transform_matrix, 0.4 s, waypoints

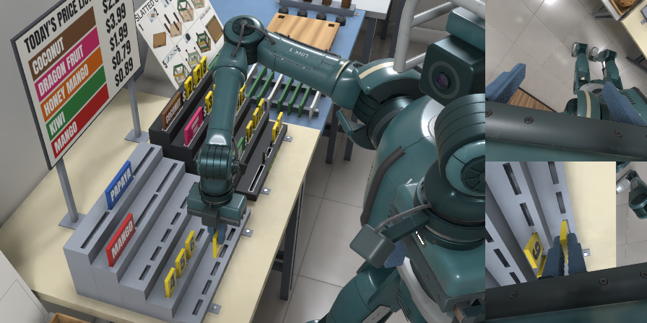R 390 -174 111, 0 0 -100, -86 51 0, 7. L 269 318 543, 0 0 -100, 0 -100 0, 110. Base. Camera 516 598 1025, -17 -73 -67, -98 21 1
right matrix: -0.511 -0.859 0.000 0.390 -0.859 0.511 0.002 -0.174 -0.001 0.001 -1.000 0.111; gripper: 0.007
left matrix: 1.000 0.000 0.001 0.269 0.000 -1.000 -0.001 0.318 0.001 0.001 -1.000 0.543; gripper: 0.110
base: 0.000 0.000 0.000

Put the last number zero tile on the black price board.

right matrix: -0.512 -0.859 -0.004 0.306 -0.859 0.512 -0.002 -0.315 0.003 0.003 -1.000 0.136; gripper: 0.000
left matrix: 1.000 0.000 0.001 0.268 0.000 -1.000 0.000 0.318 0.001 0.000 -1.000 0.543
